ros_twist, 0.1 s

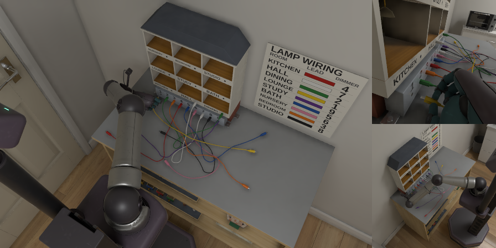R 612 291 19, 50 -18 -85, 0 -98 21, 0, tips 17 36 106, 19 56 108, 7 45 62, -10 43 56, -22 41 51. Base. Camera -88 -370 1327, 43 30 -85, 51 -86 -5

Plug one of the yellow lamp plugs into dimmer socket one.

twist: {linear: {x: 0.050, y: 0.001, z: -0.010}, angular: {x: 0.00, y: 0.00, z: 0.00}}
gripper: {position: 0.000}
thumb: {thumb_x: 0.000, thumb_y: 0.000, thumb_z: 0.000}
index: {index_x: 0.000, index_y: 0.000, index_z: 0.000}
middle: {middle_x: 0.000, middle_y: 0.000, middle_z: 0.000}
ring: {ring_x: 0.000, ring_y: 0.000, ring_z: 0.000}
little: {little_x: 0.000, little_y: 0.000, little_z: 0.000}
cmd_vel: {linear: {x: 0.000, y: 0.000}, angular: {z: 0.00}}
